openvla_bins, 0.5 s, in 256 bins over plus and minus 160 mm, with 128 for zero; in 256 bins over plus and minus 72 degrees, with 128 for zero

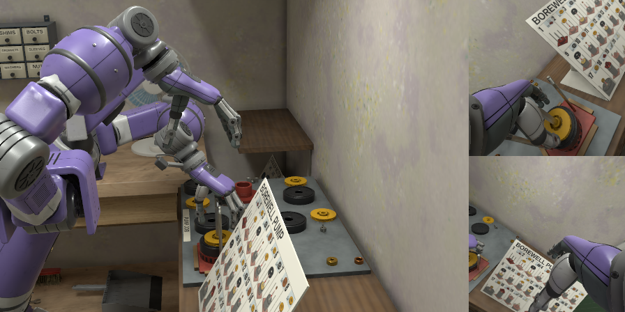R -60 -28 1037, 2 94 33, 99 -6 9, 96, tips 15 -12 123, 21 106 124, 4 106 125, -13 107 122. L -39 153 1378, 4 94 33, -94 -7 32, 66, tips 15 -7 124, 24 -87 125, 6 -88 125, -10 -40 66. Base. Camera 707, -3 -94 -33

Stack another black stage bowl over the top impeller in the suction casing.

128 128 128 128 128 128 255 128 128 128 128 128 128 128 128 128 128 128 128 124 55 123 129 133 130 255 128 139 128 128 117 127 128 117 128 128 128 128 128 128 128
